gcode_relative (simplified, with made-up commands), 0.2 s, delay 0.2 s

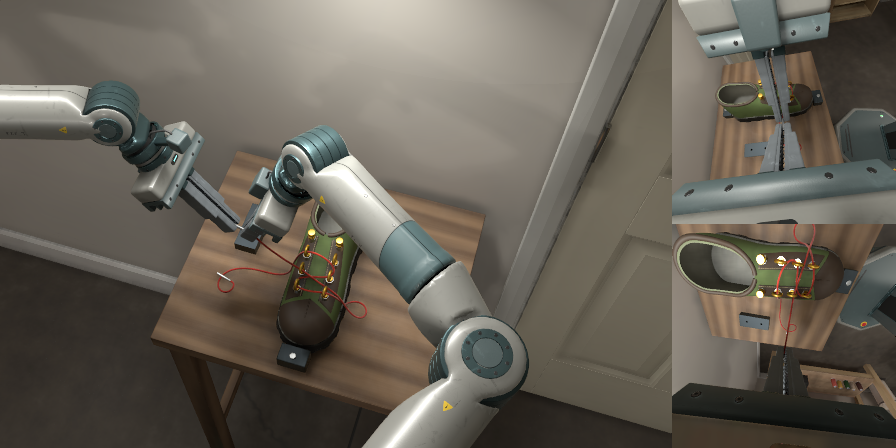R 627 73 177, -8 41 -91, -98 -19 0, 3. L 619 110 184, 11 -56 -82, -98 -19 -1, 3. Base. Camera 96 -354 1279, 47 24 -85, 47 -88 1

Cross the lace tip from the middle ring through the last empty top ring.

T1 G91 G1 X0.0 Y0.0 Z0.0 A0.0 B0.0 C0.0 S0.5
T2 G91 G1 X0.0 Y0.0 Z0.0 A0.0 B0.0 C0.0 S18.5
